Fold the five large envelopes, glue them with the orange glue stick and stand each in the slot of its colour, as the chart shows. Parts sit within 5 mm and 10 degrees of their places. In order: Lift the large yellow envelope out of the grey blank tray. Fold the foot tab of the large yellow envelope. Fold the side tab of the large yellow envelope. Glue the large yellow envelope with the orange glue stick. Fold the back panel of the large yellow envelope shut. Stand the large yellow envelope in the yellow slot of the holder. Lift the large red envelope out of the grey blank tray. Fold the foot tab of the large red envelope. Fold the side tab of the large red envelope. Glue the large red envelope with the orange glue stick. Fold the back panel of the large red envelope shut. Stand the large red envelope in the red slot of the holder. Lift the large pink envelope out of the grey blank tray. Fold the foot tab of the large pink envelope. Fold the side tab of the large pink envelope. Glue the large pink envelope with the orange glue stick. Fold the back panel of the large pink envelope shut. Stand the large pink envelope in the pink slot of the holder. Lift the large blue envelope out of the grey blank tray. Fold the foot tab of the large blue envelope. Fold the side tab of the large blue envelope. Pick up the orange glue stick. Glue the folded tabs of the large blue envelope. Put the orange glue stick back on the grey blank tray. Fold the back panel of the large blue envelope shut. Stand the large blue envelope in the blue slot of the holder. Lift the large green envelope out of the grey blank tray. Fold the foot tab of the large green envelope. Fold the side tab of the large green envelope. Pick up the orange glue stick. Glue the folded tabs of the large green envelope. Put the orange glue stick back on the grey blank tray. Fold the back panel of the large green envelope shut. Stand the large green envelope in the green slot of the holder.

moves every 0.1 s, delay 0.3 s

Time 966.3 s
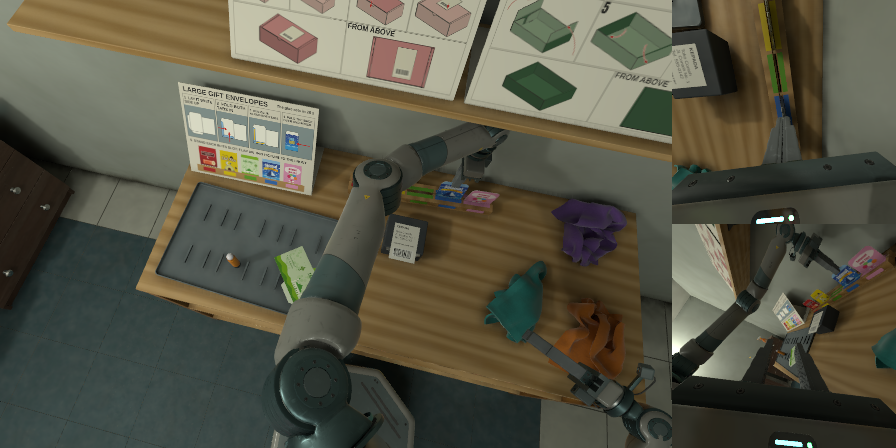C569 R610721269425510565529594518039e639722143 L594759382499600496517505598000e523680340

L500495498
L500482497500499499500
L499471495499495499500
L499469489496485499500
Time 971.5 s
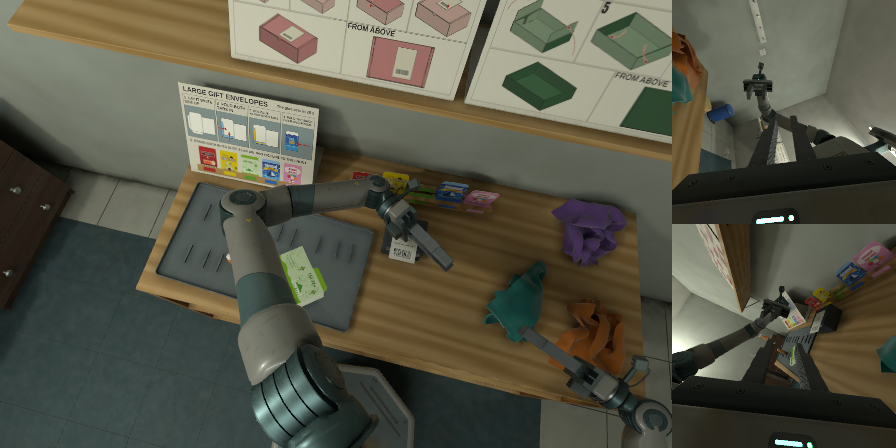C569 R607721273422510562528594519039e640721148 L566709306561482423475403504024e448696329

B500499562
B499499568
B499500572
B499500575
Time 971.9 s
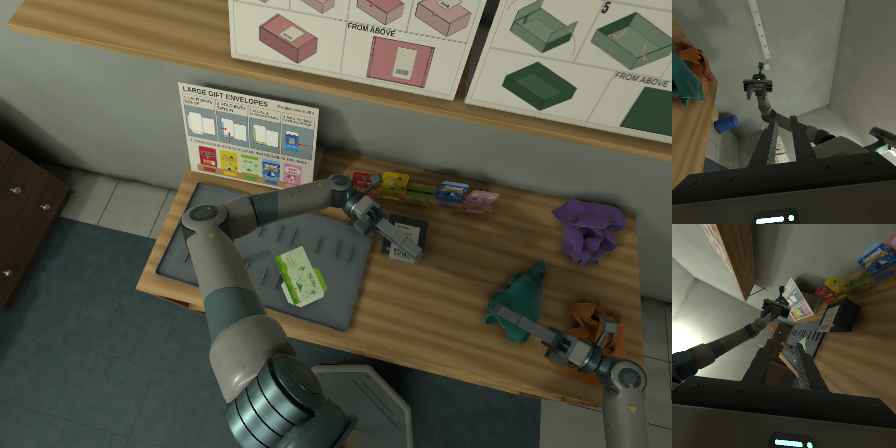C569 R593721286414510550525594523039e644721167 L547709312571482432475403500024e428696318

B499500579
B499500581
B499500581
B499499580
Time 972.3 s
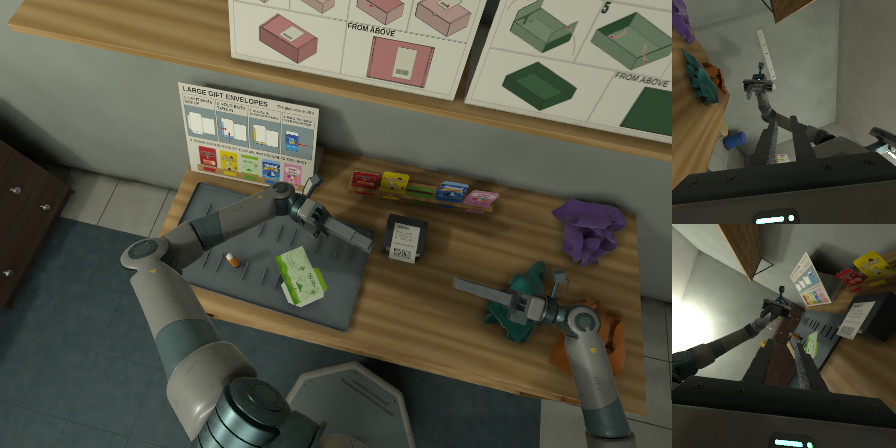C569 R569721301405510531519594528039e644721195 L519709317584482449476403495024e401696297

B499499578
B500499576
B500500572
B499500567
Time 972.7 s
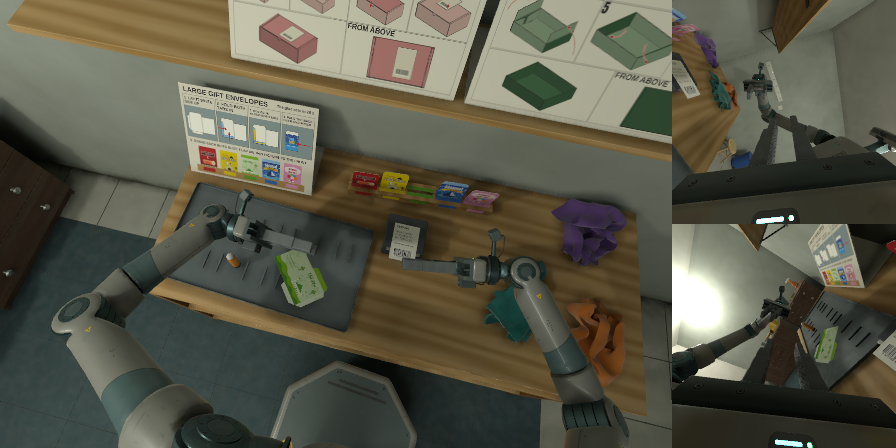C569 R538721311401510506512594532039e637721227 L486709314594482471478403489024e377696266

B499500562
B499500556
B500500548
B500500540
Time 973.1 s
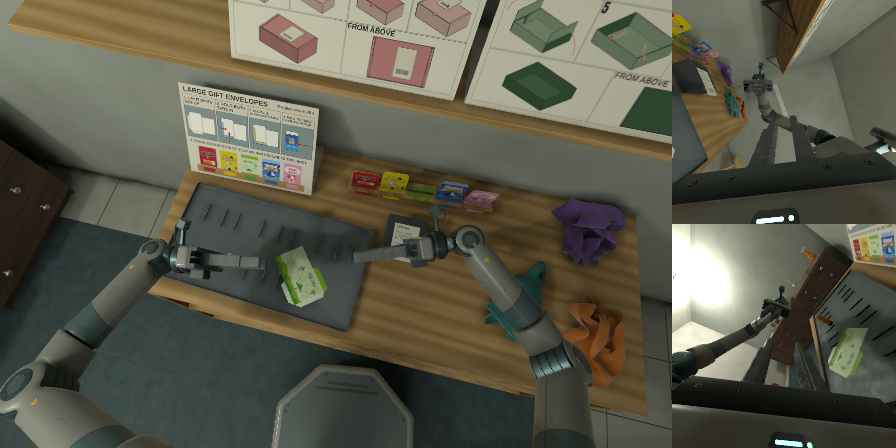C569 R510721313402510485505594534039e624721254 L458709305598482493481403484024e362696234

B500499532
B499500523
B499500514
hold
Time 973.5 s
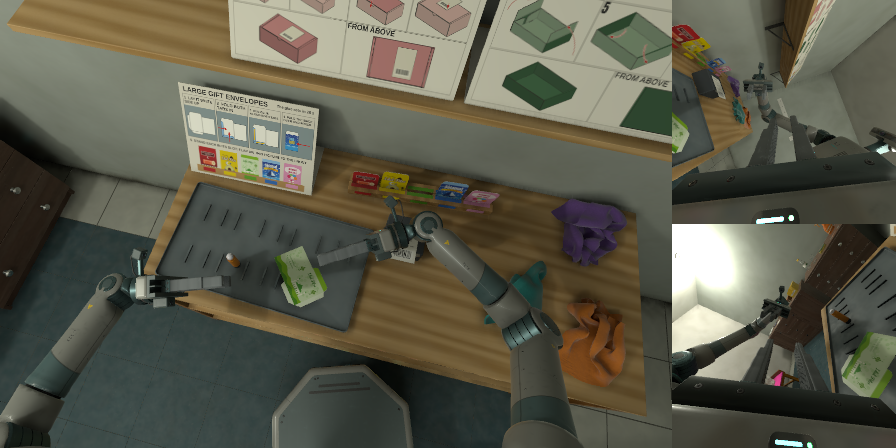C569 R490721311405510470499594534039e612721270 L440709295598482508483403482024e356696211

hold
hold
hold
hold
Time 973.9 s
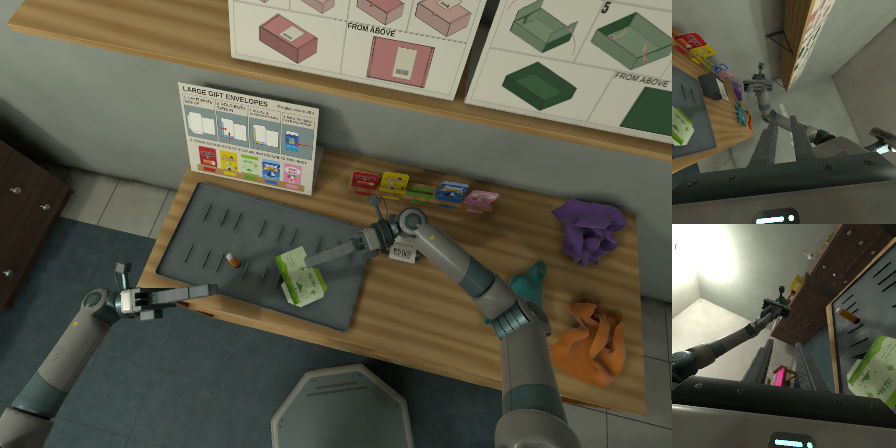C569 R484721310407510465498594534039e608721274 L435709291598482512484403481024e355696203

hold
R496520504503503487518
R492541509507506474536
R489556515510509464500
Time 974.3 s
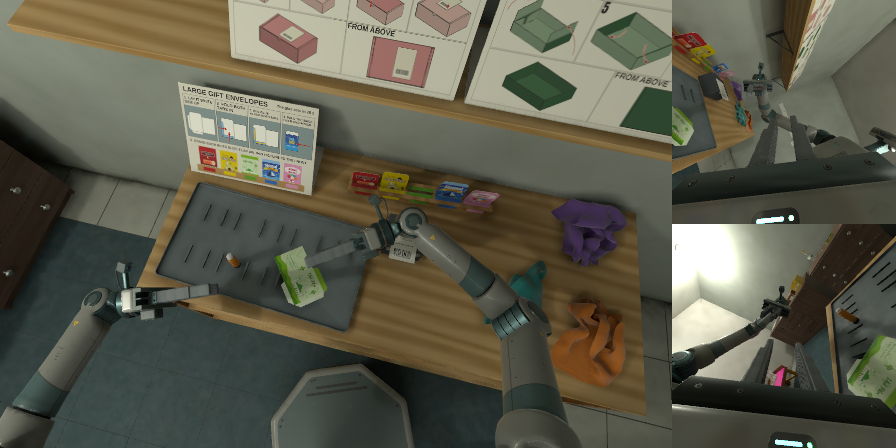C569 R484721310407510466498594534039e608721274 L435709291598482512484403481024e355696203

R488559517511509460519
R487558519512509459500
R486556521512507459516
R485554523512506458500
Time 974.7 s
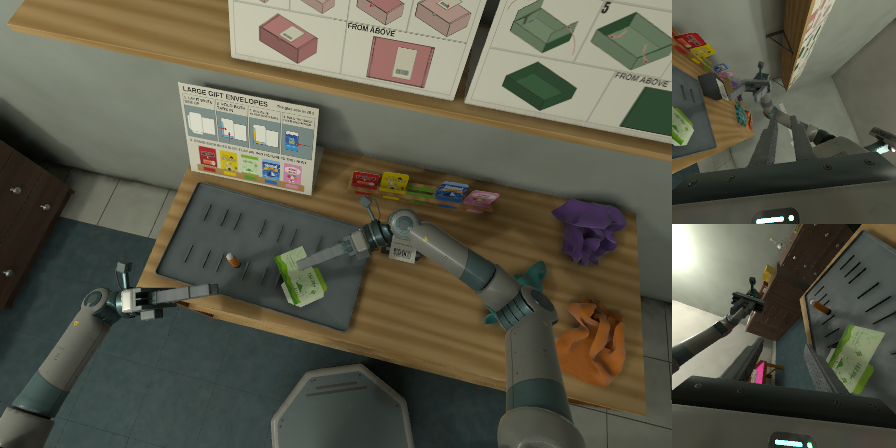C569 R481734313412538473526588540090e610716279 L435709291598482512484403481024e355696203

R485551524511506458503
R483547525511506457500
R482543525510505457500
R481538524508505458500
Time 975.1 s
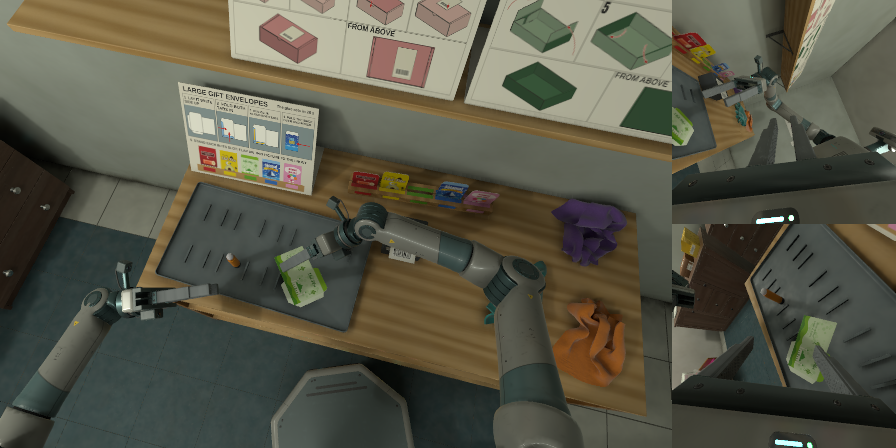C569 R476753319437576485564562546114e599704293 L435709291598482512484403481024e355696203

R482532523507505460500
R486521517505504470500
R493510509503502482500
hold
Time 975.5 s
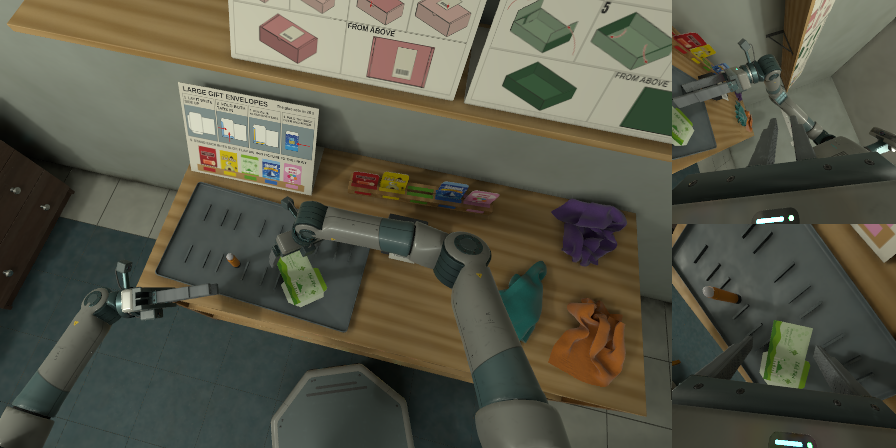C569 R469768328479598496586521546114e569695304 L435709291598482512484403481024e355696203

hold
hold
hold
R500510499500501500496
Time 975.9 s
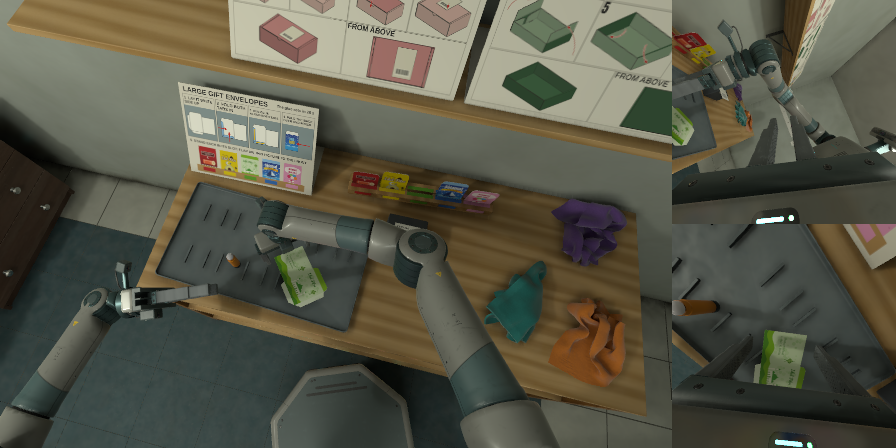C569 R467772332500600500590500544114e547690304 L435709291598482512484403481024e355696203

R501520501500501500494
R503525501
R503524501
R502521500
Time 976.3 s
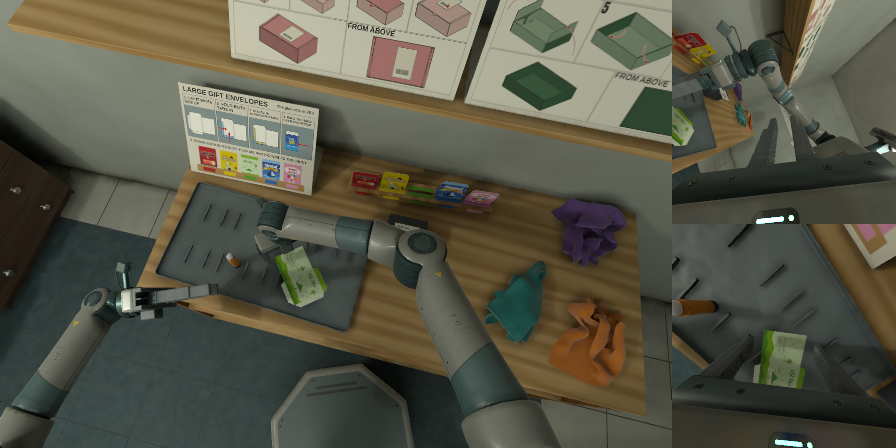C569 R467774332500600500590500544108e546690303 L435709291598482512484403481024e355696203

R501517499
R501511499
hold
hold
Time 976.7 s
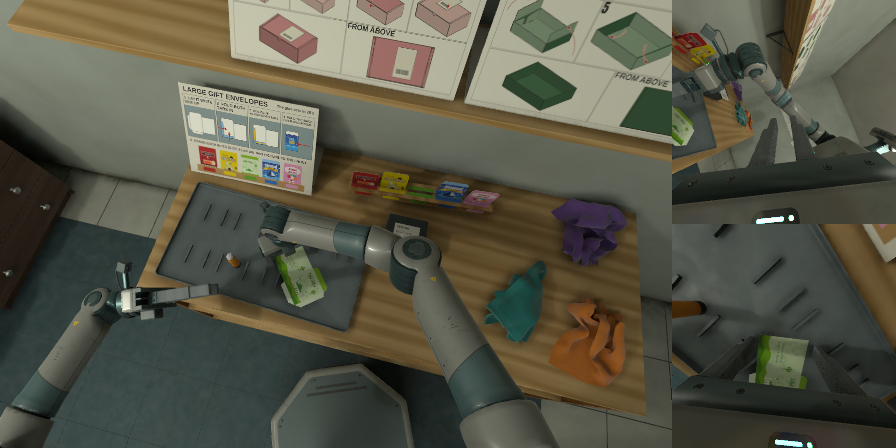C569 R467782332500600500590500543108e544694301 L435709291598482512484403481024e355696203

hold
hold
hold
R501500499
R501501499
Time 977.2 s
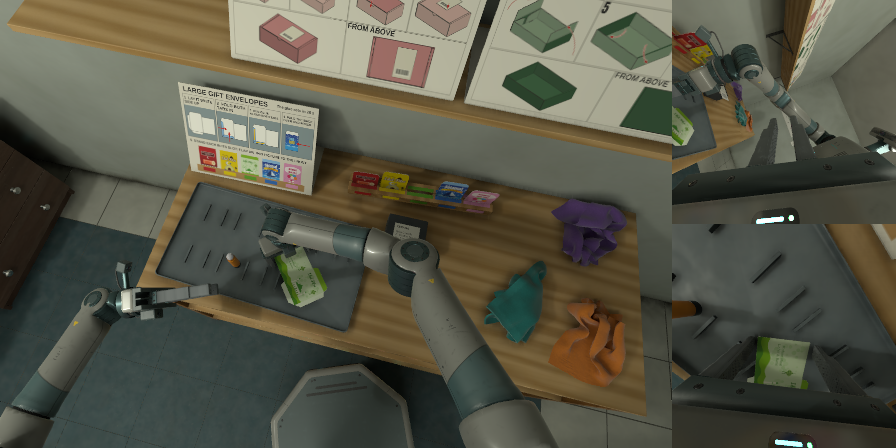C569 R467784332500600500590500543108e544695300 L435709291598482512484403481024e355696203

hold
R501501499
R501501499
R501502499
R501502499
hold
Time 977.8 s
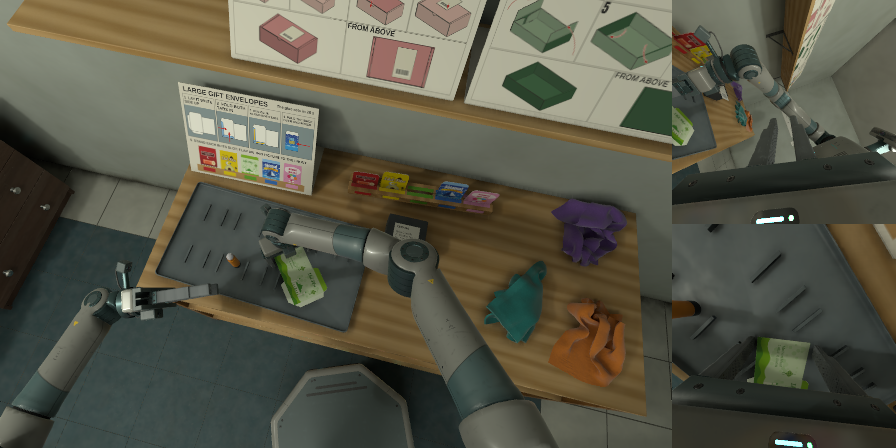C569 R467785332500600500590500543108e544696300 L435709291598482512484403481024e355696203

hold
R501502499500500500495
hold
hold
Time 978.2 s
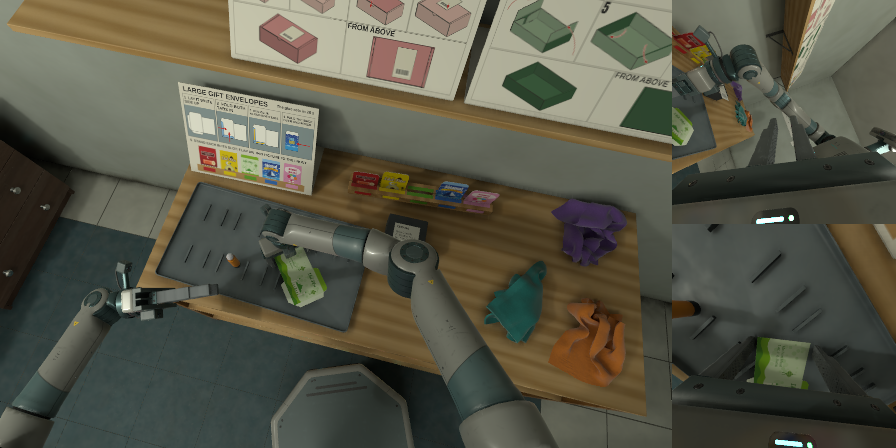C569 R467785332500600500590500543108e543696300 L435709291598482512484403481024e355696203

hold
R501502499500500500495
hold
hold
R501502499500500500493
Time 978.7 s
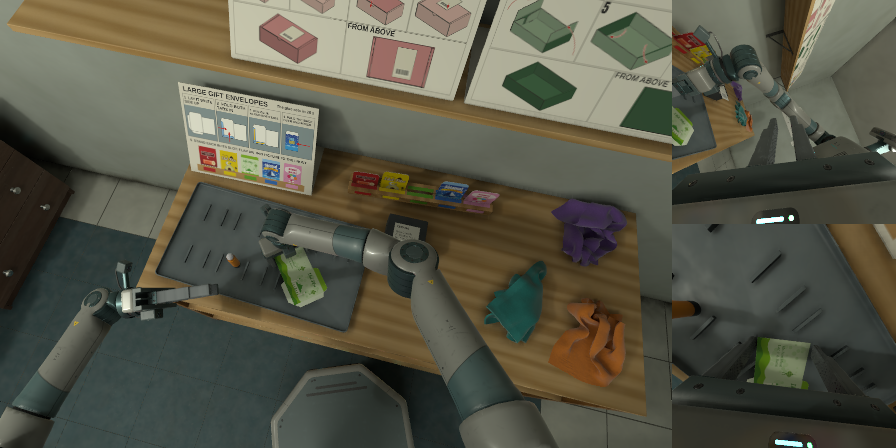C569 R467785332500600500590500543103e543696300 L435709291598482512484403481024e355696203

hold
hold
hold
hold
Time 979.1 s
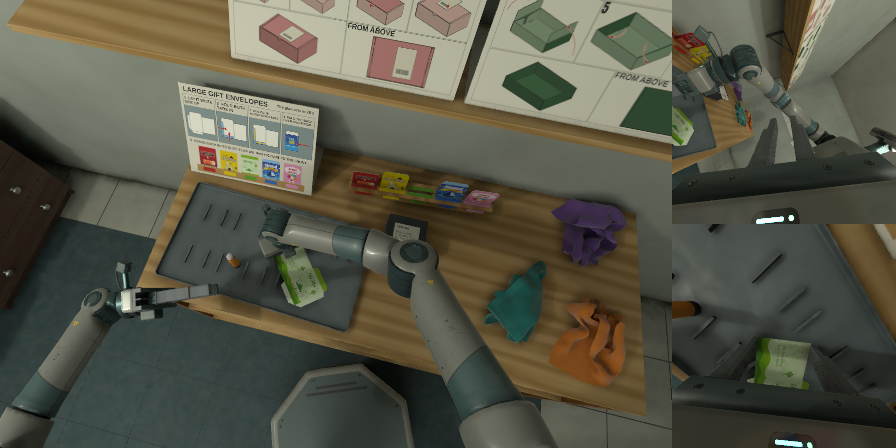C569 R467785332500600500590500543094e543696300 L435709291598482512484403481024e355696203

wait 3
R502489499499500501500
R503475497497499504500
R507460494492497512497
R511452488485494521500
R516448485480491529500
R517444482476489535500
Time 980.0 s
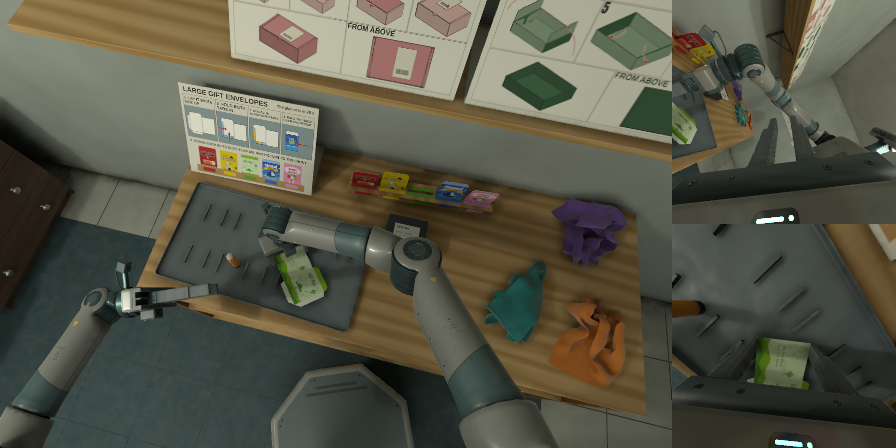C569 R467781332498600498590503544094e545695301 L435709292598482512484403481024e355696203

R518441482476489539500
R519439482476489541500
R520437483477491543500
R522436483478492544500 L505499498501500499500
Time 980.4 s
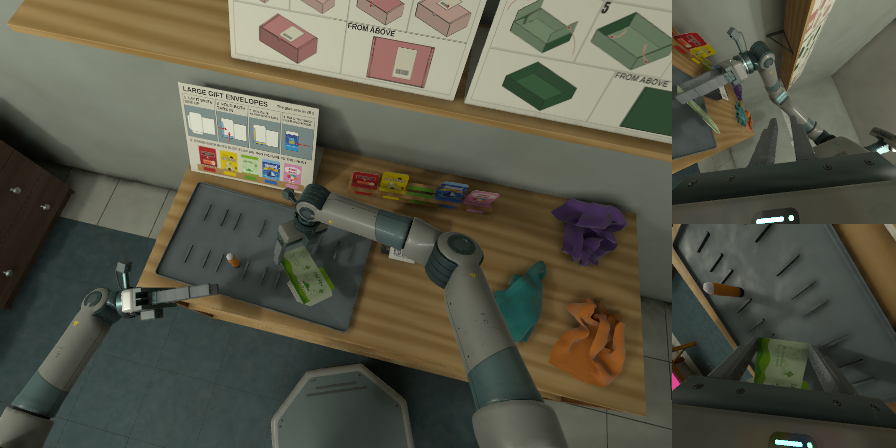C569 R472765327469592476579539547094e565695304 L435709291598482512484403481024e355696203

R524435484478493544500 L523501496503499495500
R525434485479494545500 L544503492505497490500
R526433487480495546500 L560505490507496487500
R527433487480497546500 L567505490507496485500
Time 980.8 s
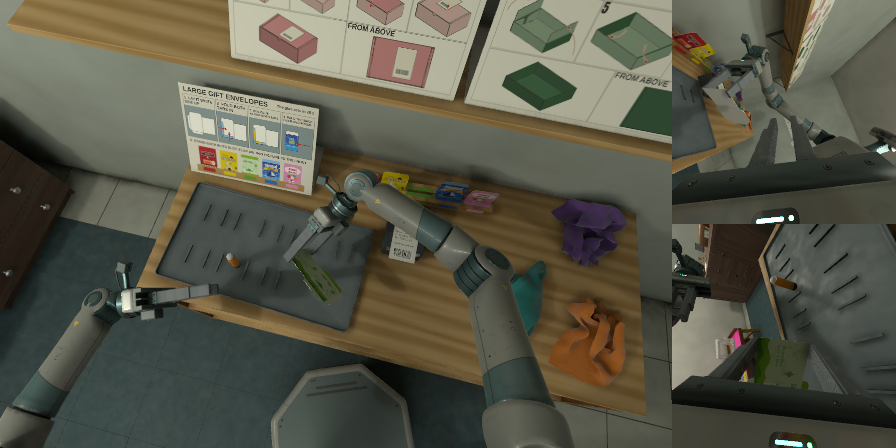C569 R478745321437560451546580539094e583702299 L436709291597481512484403480024e355696203

R529433488480499546500 L569504490508496485500
R531434489480500546500 L570505491508496485500e549558501
R532434490480502546500 L570505491508496485500e555558502
R533434491480503546500 L569504492508496485500e560557503
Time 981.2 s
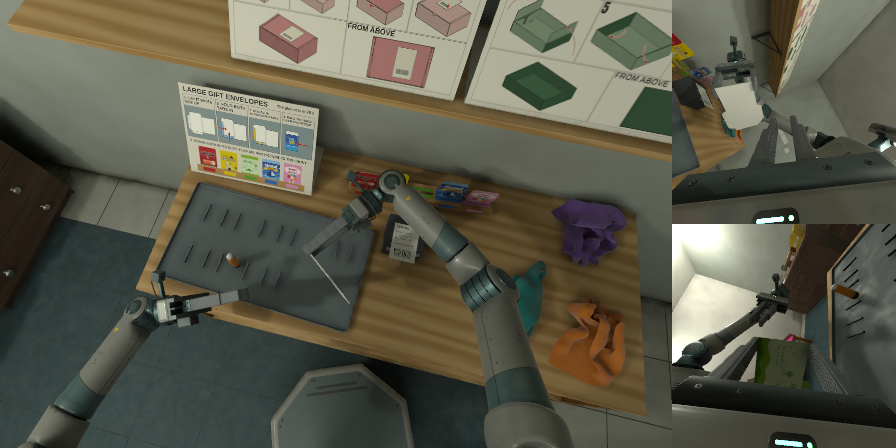C569 R485724317422511439499598519094e589712291 L454711289593466514471408473024e362708202

R535435492480505545500 L569504493508496486500e564553505
R535440494480506542500 L566504494507496487500
R527457496485504531500 L548502496505497491500
R517476498 L527501497503498495500
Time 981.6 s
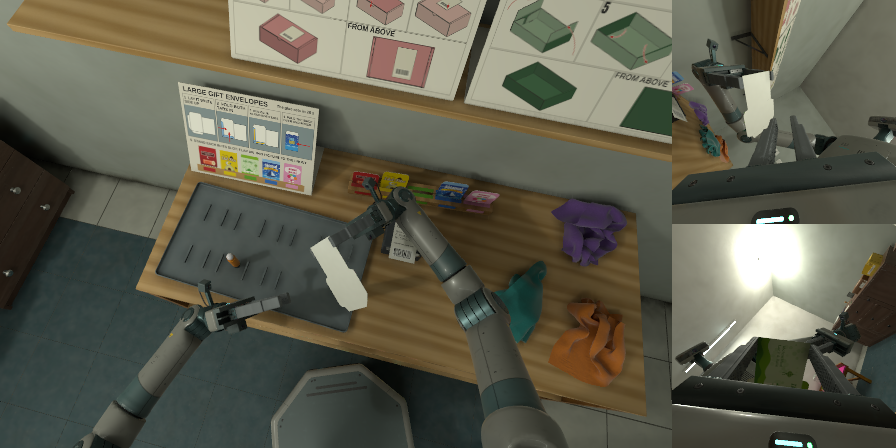C569 R495703314428459444451587499094e588724280 L477713286585449514457418463024e379727203

R507490499496501508500
L502500499
hold
hold
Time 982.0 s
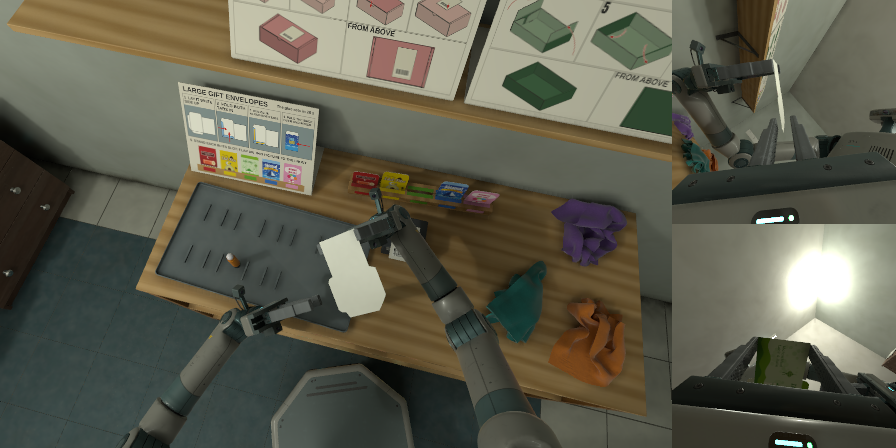C569 R503690313443431455426567490094e583734269 L492713285579440513450425457024e396739204

hold
hold
L500500500
L499500500
hold
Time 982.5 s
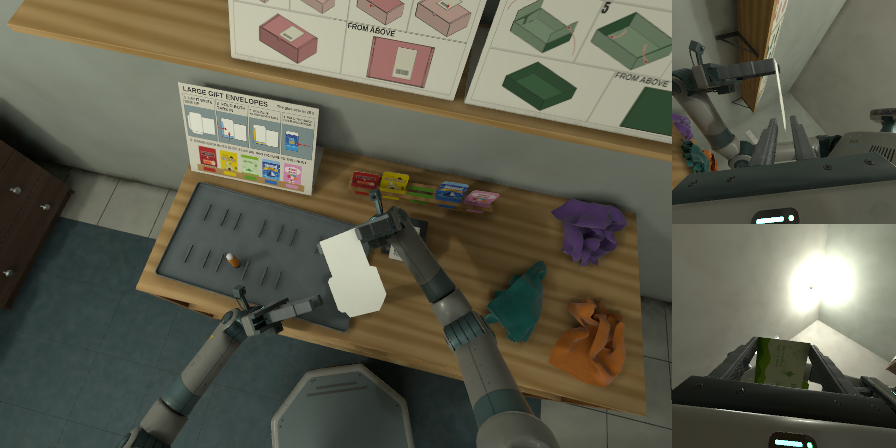C569 R503689313444430456425566490094e583735268 L492713285579440513450425457024e396739204

hold
hold
L515489502
L529480505500500499500
L535475506
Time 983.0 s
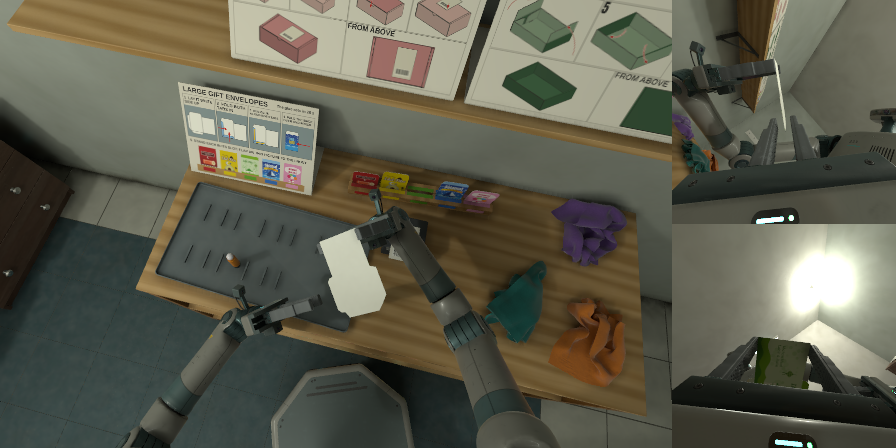C569 R503689313444430456425566490094e583735268 L491714285579440513450425457024e396739204

L532477505
L521484503
hold
hold
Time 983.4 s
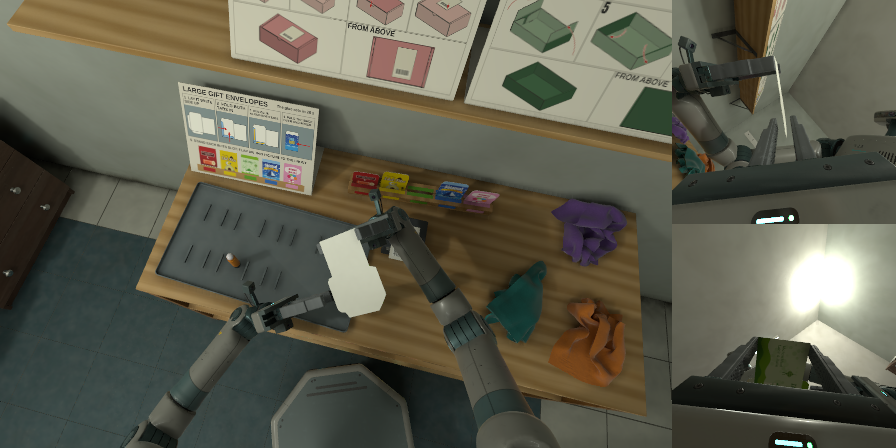C569 R503689313444430456425566490094e583735268 L499708287578439513449425457024e399741207

L501499499500500500476
hold
hold
L500499499
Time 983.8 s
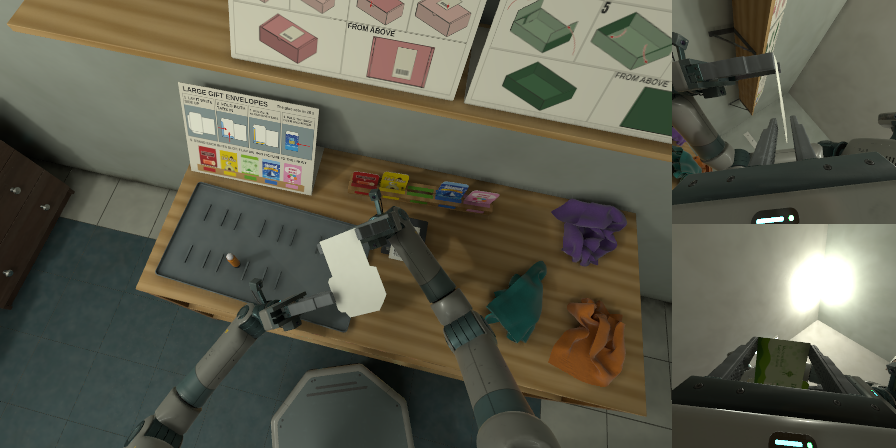C569 R503689313444430456425566490094e583735268 L503705288578439513449425457024e401741209

hold
hold
R501499499500500500516
hold
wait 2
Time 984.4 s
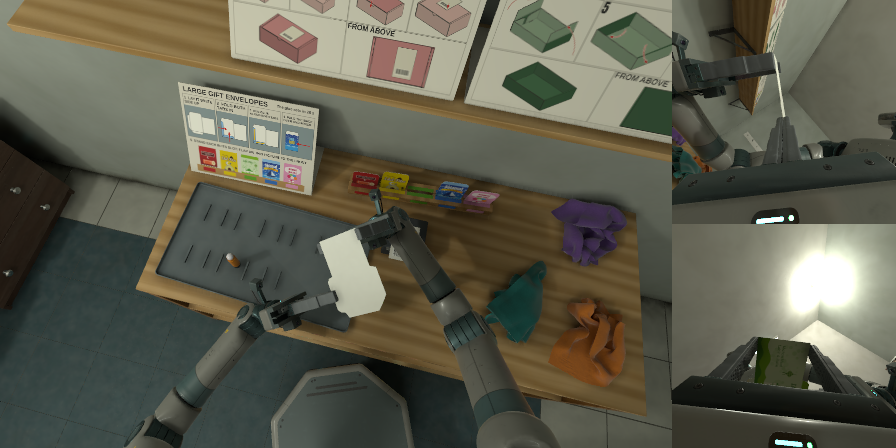C569 R503689313444430456425566490094e583735268 L503705288578439513449425457000e401741209

R501500499
R506506502
R514510506501500499481
R526505506503502494500
R536495504505503489468
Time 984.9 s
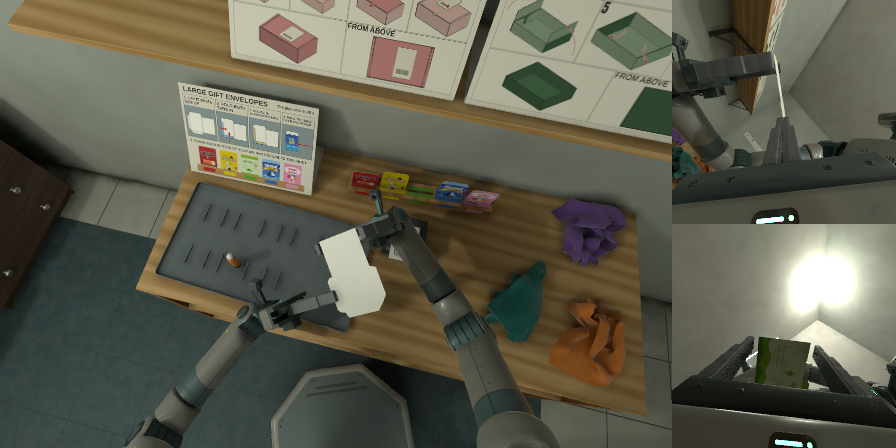C569 R503690313444430456425566490110e583735268 L503705288578439513449425457000e401741209

R543485500507505483500
R541482498508506480488 L499500499500500501500
R522491500509507479500 L486504504499499504500
R498506504509506480493 L471509509498498507500
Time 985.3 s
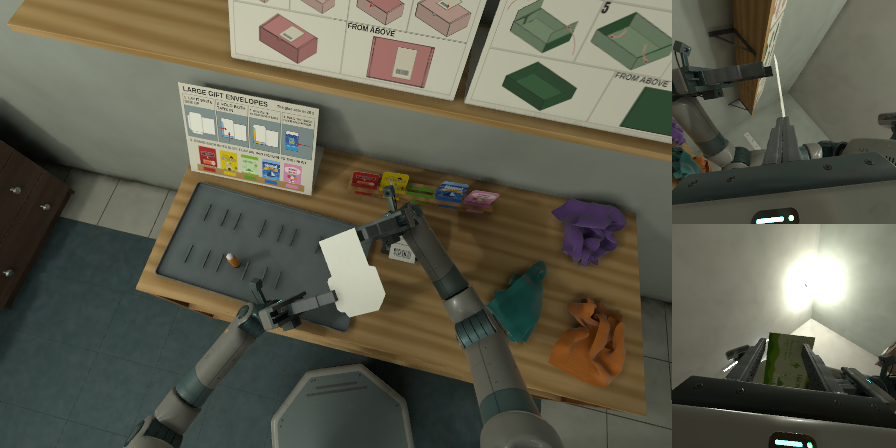C569 R511691315438436455430571494066e589733269 L503705288578439513449425457000e401741210

R471523508509506481500 L458513513498497509500e468482496
R452534512509505482493 L453515515497497509500
R442541513509505483500 L452515515497497510500
R439543514508505484492 L453515515497496510500
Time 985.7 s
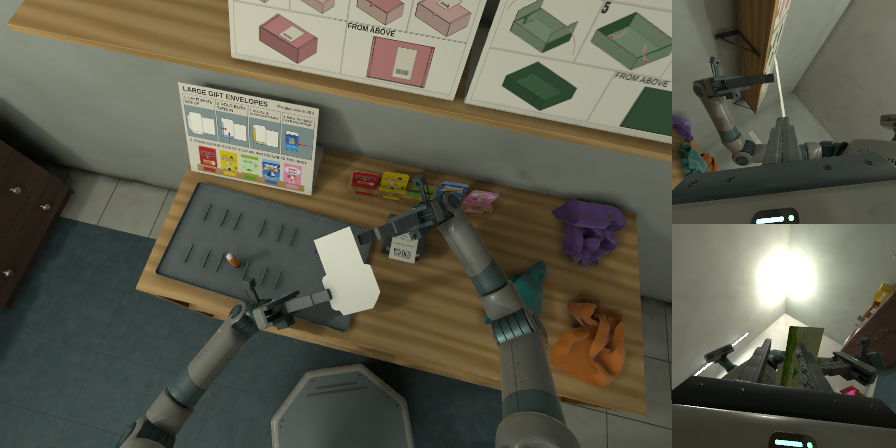C569 R518689316422456455449586506047e608725270 L498707290581443515454422457000e398739209

R439544514508506484500 L453515514497496510500
R439544514509506483493 L453515514497496510500
R439544514509506483500 L452515515497497510500
R440544514509506483494 L453515515497497510500
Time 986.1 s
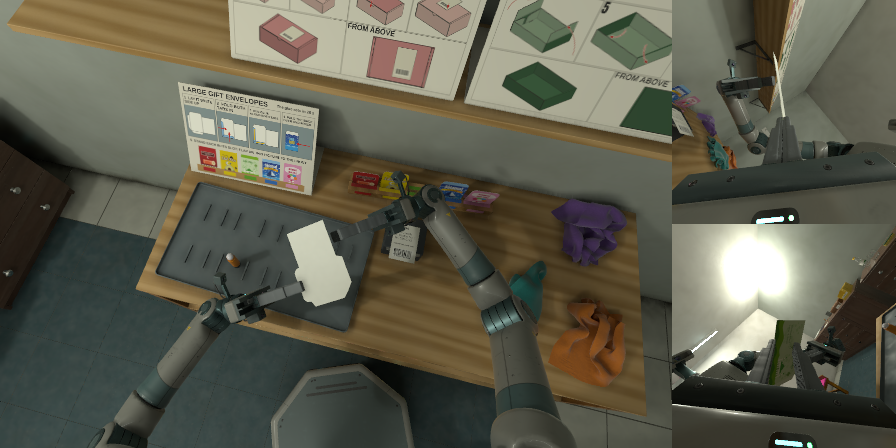C569 R499702321413476456466592517032e603723276 L482713295586453520464416459000e386732208

R441544512508506484500 L453515515497497510500
R444543508508506485500 L453515514498496510500
R449538499506504489500 L453515515497496510500
R457533490504503493500 L453515515497496510500e483480502
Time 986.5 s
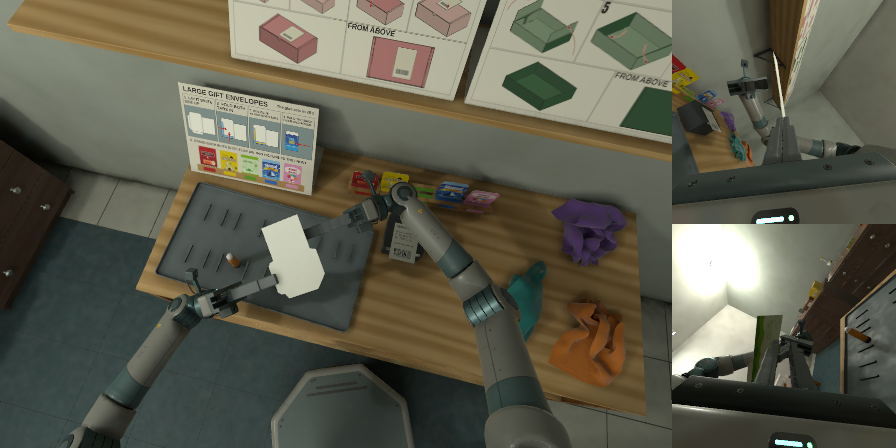C569 R479717325408496460484595527019e592721282 L467718300590464525475411461000e376723207

R471521489 L453515515497497511500e485481503
R486511492 L453516515497497511500e486482504
R496503497 L454515515497497510500e487481506
L456514514497496510500e489483507
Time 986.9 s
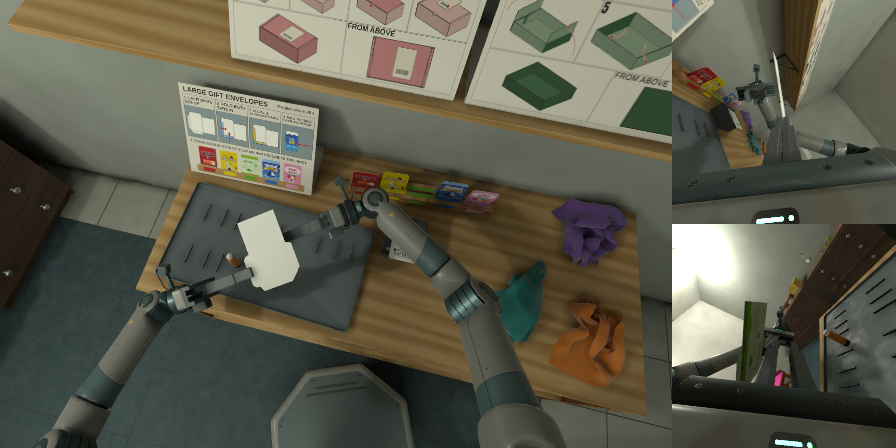C569 R462730325407509464497594534019e582721285 L451723305592475530487408463000e368716206

L469510509e493488505
L482505505e496494504
Le499499503
L500499500500500501500
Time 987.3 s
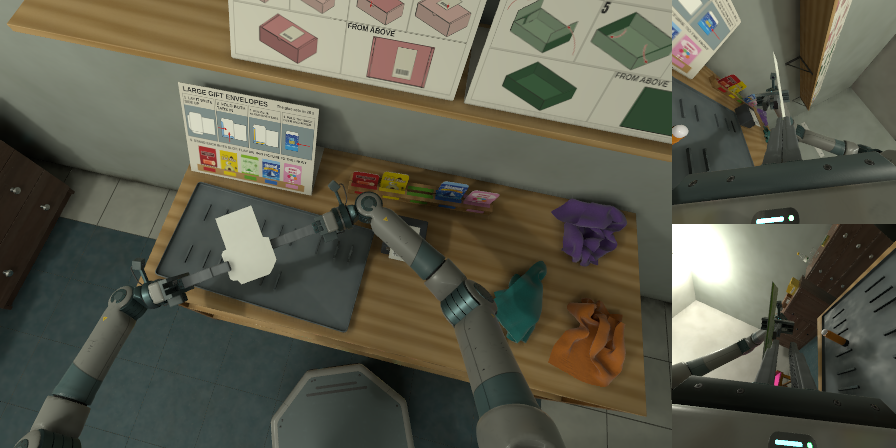C569 R460732324407510465498594534019e580722284 L435729310593487534499406466000e364709208

hold
hold
R496499497500500499492
R492499495
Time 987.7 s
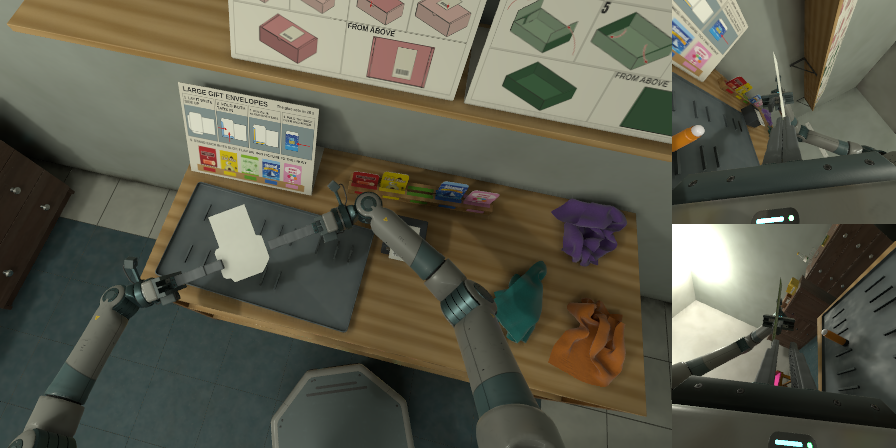C569 R460732324407510465498594534019e580722284 L432729311593489534501406466000e362708208

R491494493
R493489492
R495484492e499500499
R497483492
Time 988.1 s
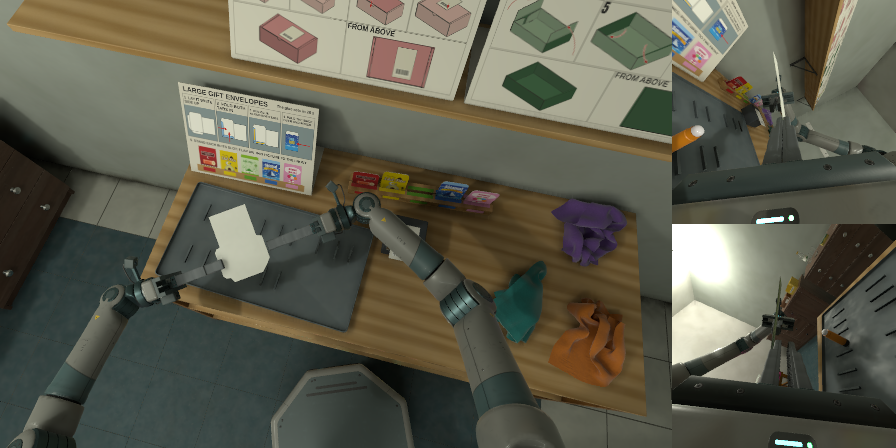C569 R458732323407511465499594534011e579722284 L433729311593489534502406466000e362708208

R498486493
R498491495
R496497496 L501500499
R492501496499500500500
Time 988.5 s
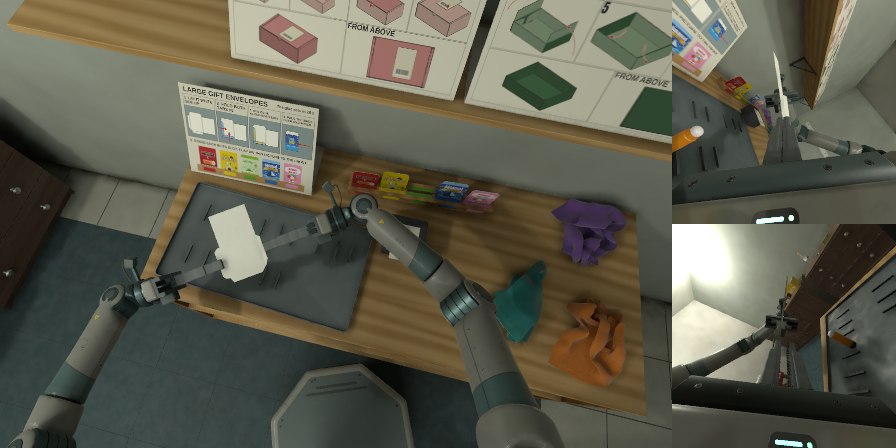C569 R456728321407512465499594534011e579722284 L432729311593489534501406466000e362708208

R488503495
R487503495
R490502495
hold
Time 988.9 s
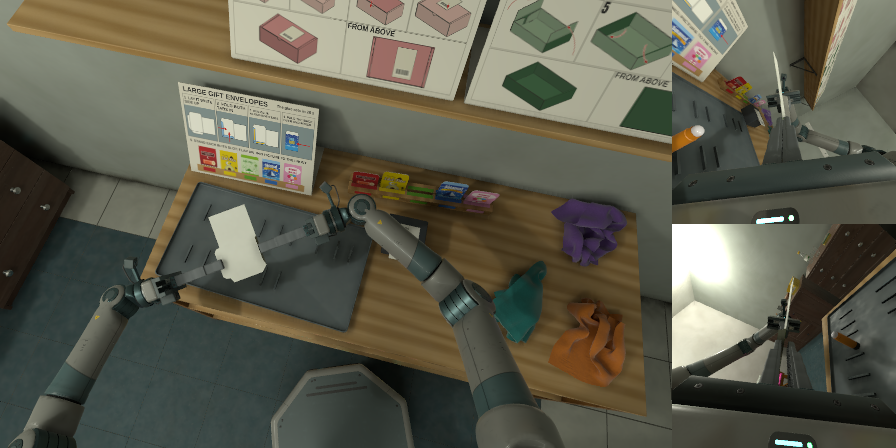C569 R455727320407511465499594534011e579722284 L432729311593489534501406466000e362708208

hold
R501500499
R501500499500500500489
hold
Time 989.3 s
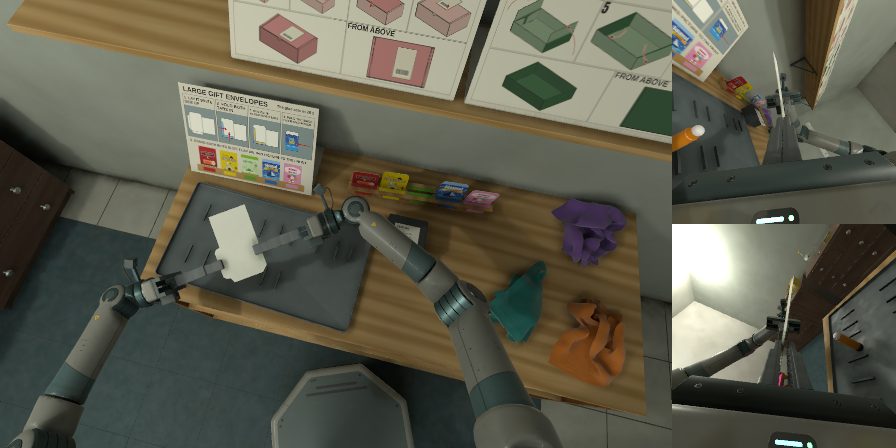C569 R451728319407511465499594533011e576722284 L432730311593489534502406466000e362707208

R501499499
hold
hold
hold
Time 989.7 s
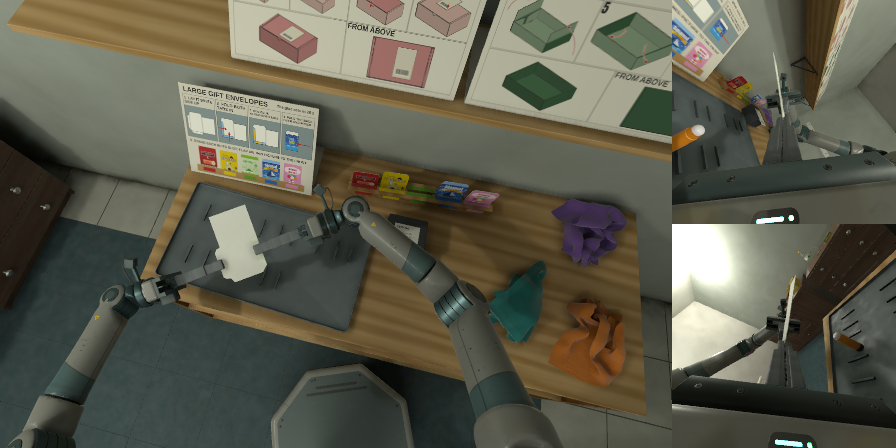C569 R451728319407511465499594533001e576722284 L432730311593490534502406467000e362707208

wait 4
R501500499501500500511
hold
hold
hold
R509498500
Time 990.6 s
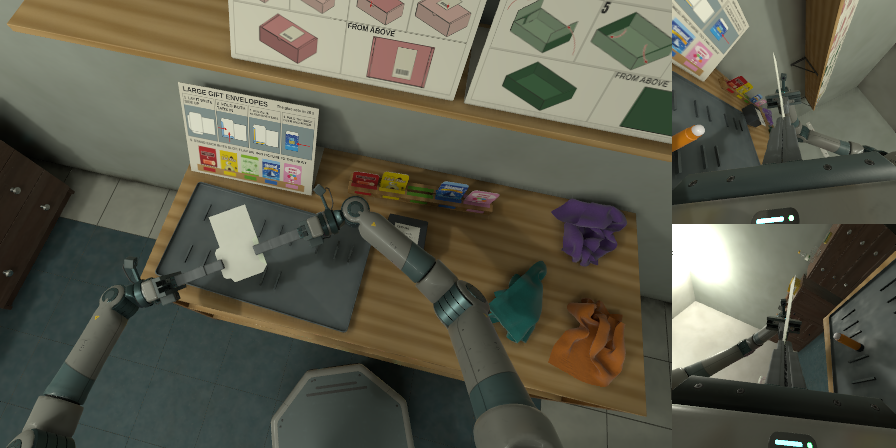C569 R451728319407511465498594533011e576722284 L432729311593490534502406467000e362707208

R523496501
R533502495
R535514483
R526524472
